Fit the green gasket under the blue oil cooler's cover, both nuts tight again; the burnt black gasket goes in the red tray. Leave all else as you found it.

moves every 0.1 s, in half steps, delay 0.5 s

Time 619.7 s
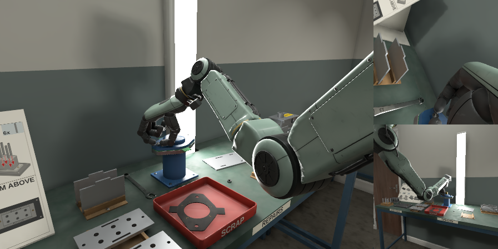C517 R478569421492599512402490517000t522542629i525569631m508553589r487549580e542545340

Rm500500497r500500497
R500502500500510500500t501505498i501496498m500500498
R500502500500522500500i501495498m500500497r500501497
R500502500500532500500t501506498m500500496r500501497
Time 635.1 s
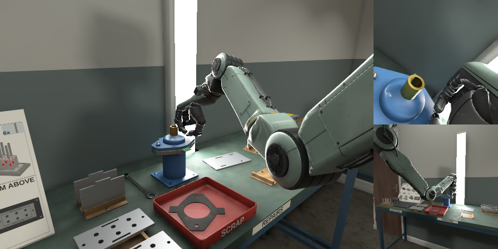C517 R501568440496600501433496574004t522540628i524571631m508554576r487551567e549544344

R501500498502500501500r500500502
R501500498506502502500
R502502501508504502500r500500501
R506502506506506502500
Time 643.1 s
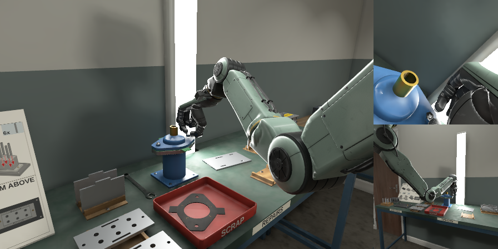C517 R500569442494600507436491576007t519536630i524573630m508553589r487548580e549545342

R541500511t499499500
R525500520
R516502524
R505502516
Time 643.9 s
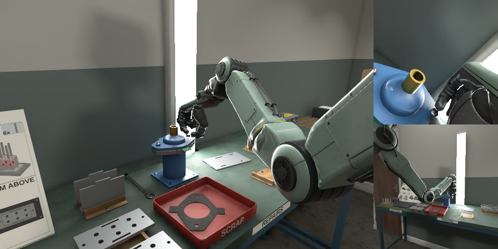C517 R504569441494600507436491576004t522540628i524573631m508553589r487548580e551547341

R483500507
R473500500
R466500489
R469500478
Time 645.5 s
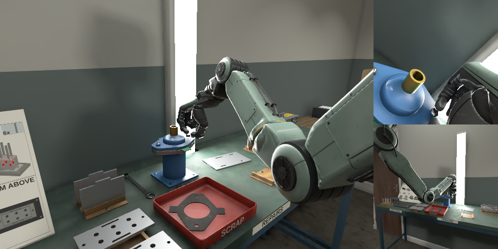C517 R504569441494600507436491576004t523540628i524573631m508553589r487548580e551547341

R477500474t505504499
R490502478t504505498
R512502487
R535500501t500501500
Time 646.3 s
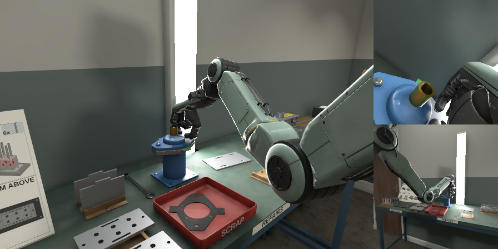C517 R498569438494600507435491576004t523540628i524573630m508553589r487548580e549548338

R481500513
R467498498
R464498487
R469500478t503502500
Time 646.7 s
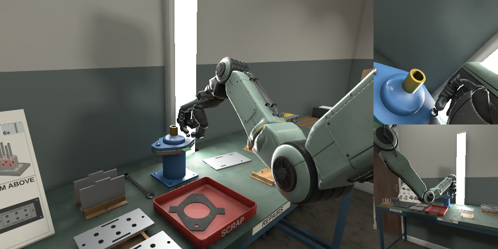C517 R505569442494600507436491576004t522540629i524573630m508553589r487548580e551547341

R475502473t505504499
R492502479t505505498
R514502488t502503499
R534500500t500501500
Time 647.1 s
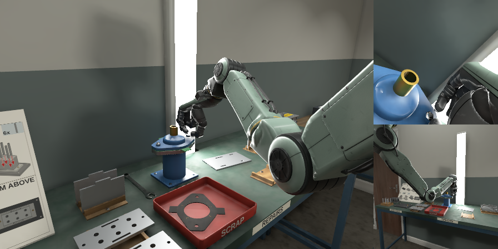C517 R501569443494600507436491576007t518537629i524573630m508553589r487548580e549546342

R540500513
R529500522t499499500
R519502525
R500502519
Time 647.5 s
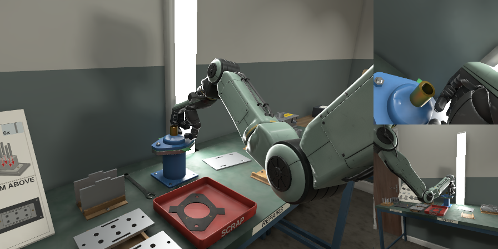C517 R498569438494600507436491576003t524540628i524573630m508553589r487548580e549548338

R481498513
R466498500
R464500487
R469500478
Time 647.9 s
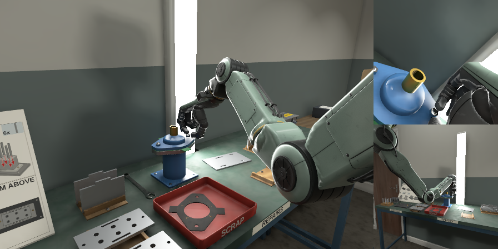C517 R505569442494600507436491576004t523540629i524573630m508553589r487548580e551547341

R475502473t505504499
R490504478t504505498
R512504487
R535500501t500501500
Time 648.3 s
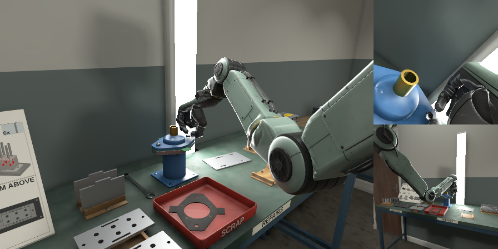C517 R501569442494600507436491576007t518536630i524573630m508553589r487548580e549546342

R541498511
R529500520t499499501
R519502525t499499500
R502502521
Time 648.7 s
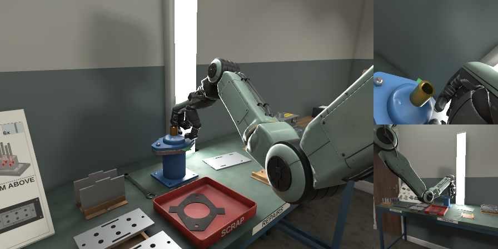C517 R498569438494600507435491576004t523540628i524573630m508553589r487548580e549548338

R481498513
R467500498
R462500486
R469500478
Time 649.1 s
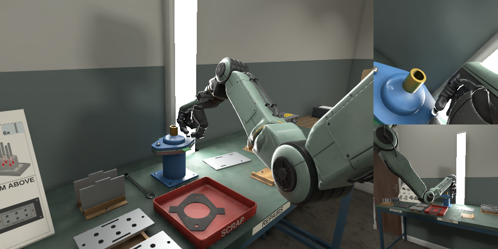C517 R505569441494600507436491576004t523540629i524573630m508553589r487548580e551547341

R477500474t505504499
R492502479t505505498
R514502488t502503499
R535500501t500501500
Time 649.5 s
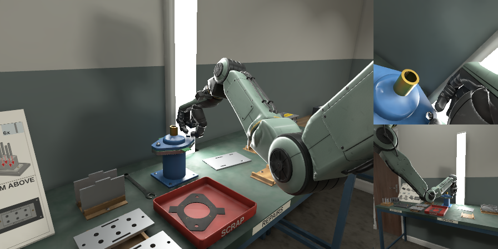C517 R500569442494600507436491576007t518536629i524573630m508553589r487548580e549546342

R540500513
R529500522t499499500
R519502525
R500502521
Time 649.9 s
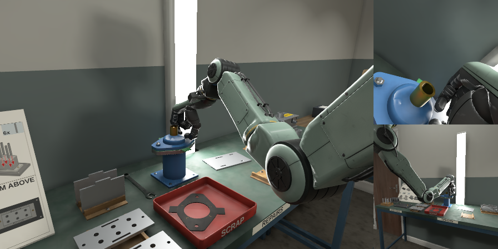C517 R498569438494600507436491576004t523540628i524573630m508553589r487548580e549548338

R481500513
R467500498
R464498487
R469498478
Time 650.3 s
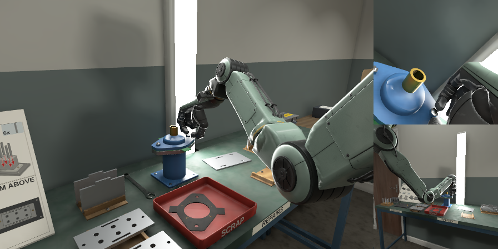C517 R505569442494600507436491576004t523540628i524573630m508553589r487548580e551547341

R475502473t505504499
R490502478t504505498
R512502487t502504499
R534500500t500501500
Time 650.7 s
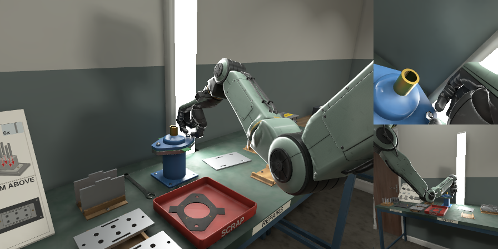C517 R501569443494600507436491576007t519537629i524573630m508553589r487548580e549546342

R540500513
R527500521t499499500
R516502524
R506502514
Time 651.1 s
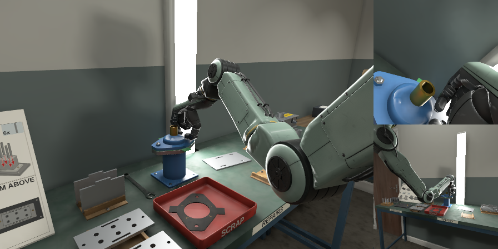C517 R498569438494600507436491576003t523541628i524573630m508553589r487548580e549548338

R500498506
R498498499
hold
hold
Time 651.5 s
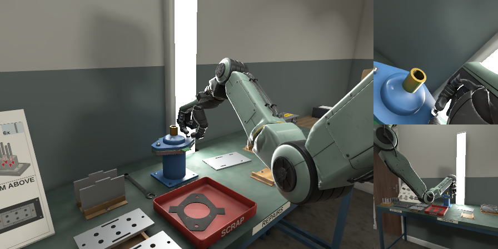C517 R504569441494600507436491576004t523540628i524573631m508553589r487548580e551547341

hold
R492500506
R485500508
R473500500
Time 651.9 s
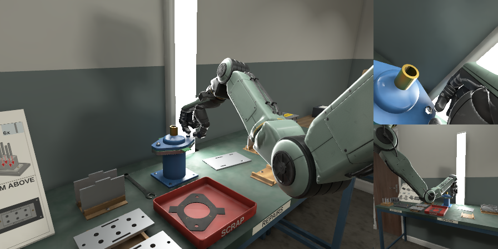C517 R504569442494600507436491576004t522540628i524573630m508553589r487548580e551547341

R466500487
R469500478
R473502473t506504499
R490504478
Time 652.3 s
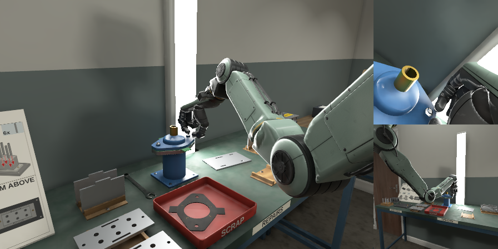C517 R503569443494600507436491576004t522540628i524573630m508553589r487548580e550546342

R514502488
R535500501
R540500513
R529500520t499499500
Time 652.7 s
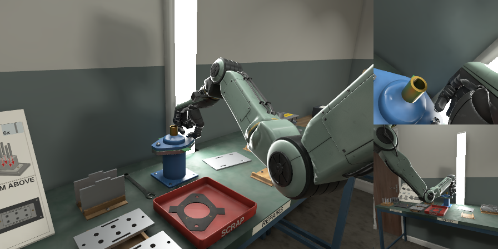C517 R497569438494600507435491576005t522539629i524573630m508553589r487548580e548547340

R521502526
R502502521
R479498512
R465500497
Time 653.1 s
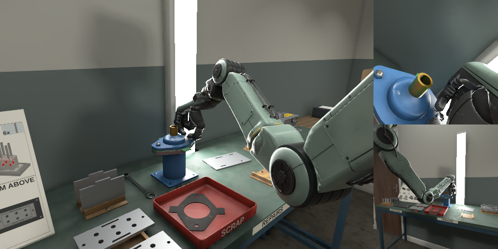C517 R503569440494600507435491576004t523541628i524575631m508553589r487548580e550548339

R464500487
R469500478
R475502473t505504499
R492502479t505505498
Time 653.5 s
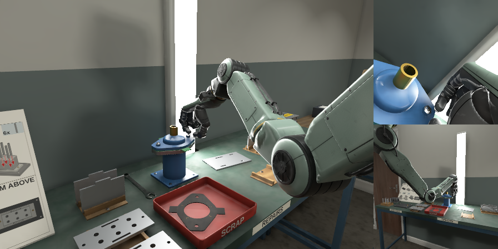C517 R503569443494600506436491576004t522540628i524573630m508553589r487548580e550546342

R514502488t502503499
R534500500t500501500
R540498513t499500500
R531500522t499499500
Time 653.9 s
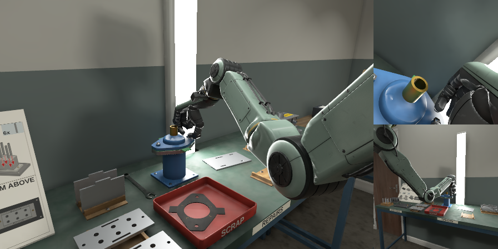C517 R498569439494600507436491576006t521538629i524573630m508553589r487548580e548547339

R521502526
R500502519
R479498512
R467500498
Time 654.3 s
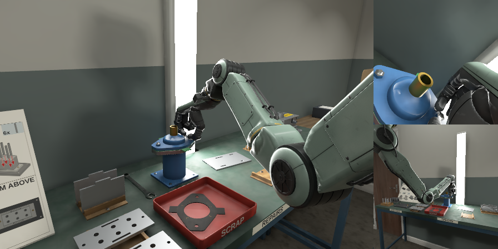C517 R503569440494600507435491576004t523540628i524575631m508553589r487548580e550548339

R464500487
R469500478
R475502473t505504499
R492504479t504505499
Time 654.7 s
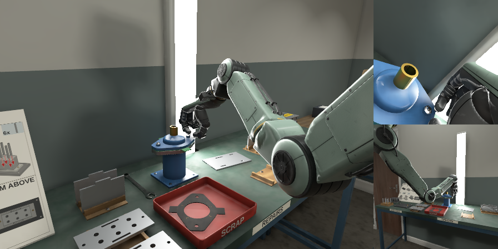C517 R502570443494600507436491576005t522539629i524573630m508553589r487548580e550546342

R514502488t501503499
R534500500t500501500
R538500512t499499500
R527500521
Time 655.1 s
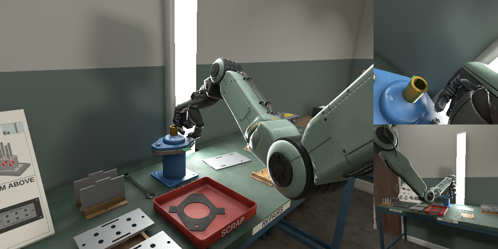C517 R498569439494600507436491576006t522538629i524573630m508553589r487548580e548547339

R517502526
R507502517
R501498504
hold
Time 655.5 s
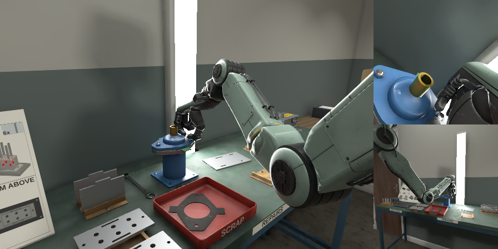C517 R502569439494600507435491576004t523541629i524576632m508553589r487548580e550548339

hold
R494500498500494500500
R490500497500484500500
R487498494500476500500
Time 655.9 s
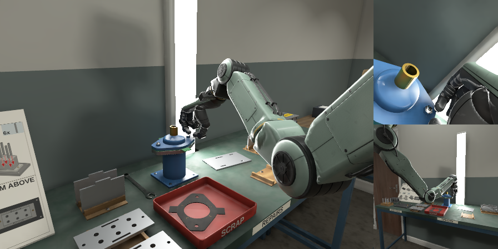C517 R505570442494600507436491576004t522540628i524573630m508553589r487548580e551547341

R486498491500470500500
R490498493500468500500
R494498498500468500500
R498502499499466502500
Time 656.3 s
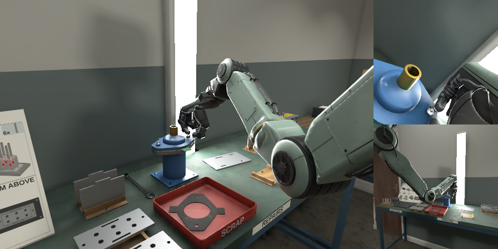C517 R503570442494600506430491570004t522540628i524573630m508553589r487548580e551546342

R498500499499466502500
R500502500500468500500
R499500502500470500500
R500500500500472500500
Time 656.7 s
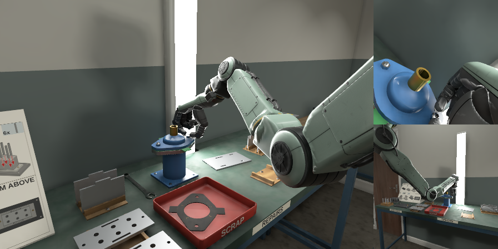C517 R501569440493600505414491551004t522540628i524573630m508553589r487548580e551543346

R500500500500476500500
R500500500498484499500
R500500500498490499500
hold
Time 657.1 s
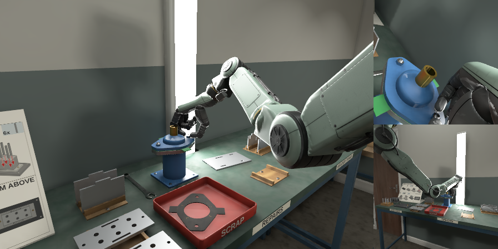C517 R501570440491600503405491528004t522540628i524573630m508553589r487548580e552537352

hold
Rt500501500i500499500
Rt500505500i501495500
hold
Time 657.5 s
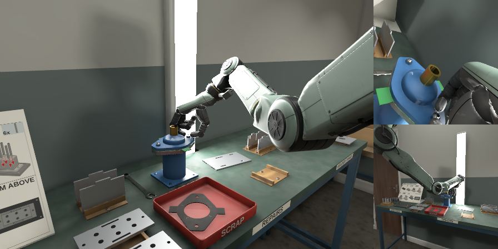C517 R501570440491600501402491517004t522540628i524573630m508553589r487548580e552532356

Rt500499500i501495500
Rt500501499i500498499
Rt500503498i500496498m500500498r500500498
Rt501506498i501495497m500500496r500500497
Rt501506498r500500496
Rt501506498i501494497m500500496r500500497
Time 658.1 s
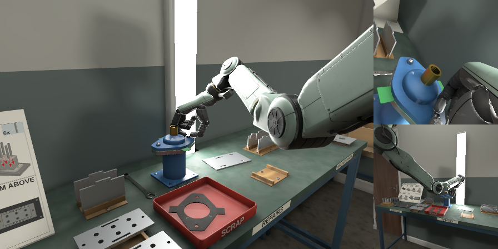C517 R501570440491600501402491517000t522542629i525570631m508553589r487548580e552532356

R500500500500510500500t501507497m500500496r500501497
R500502500500524500500i501493496r500501497
R500502500500532500500
R500502500500536500500t501508497i502491496m500500498r500501498
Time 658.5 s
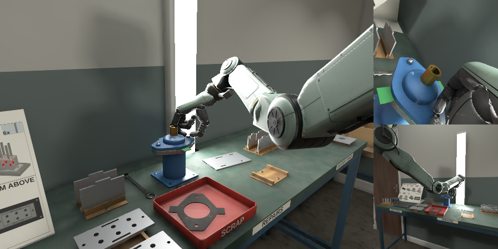C517 R501570440491600501402491517000t522542628i525569631m508553586r487548577e552532356

R501502498500540500500
R501502498500544500500t501510496i502490495m500500498r500501498
R499502497500548500500
R499502497500548500500t501511495i501489494m500500498
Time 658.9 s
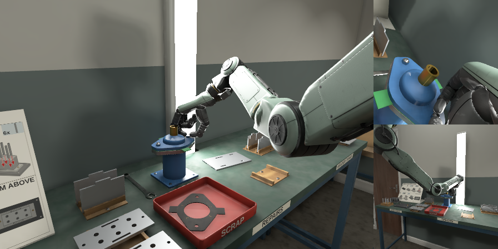C517 R501570440492600503407491535000t523542628i524569631m508553582r487550573e552536352

R499502497500546500500
R498502499500546500500t502512494i502488492r500500499
R498502499500544500500
R498502499501540498500t503513494i503487492m500501498r500501498
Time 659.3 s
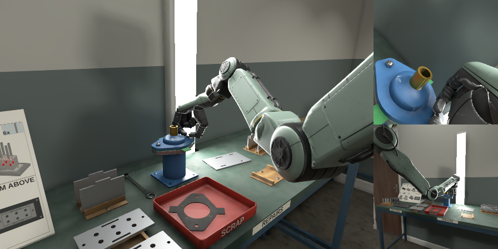C517 R501570440493600505422491561000t522542629i525569631m508553580r487551571e551544344

R498502499501534498500
R498502499500526500500t503514493i503486491
R498502499500514500500
hold
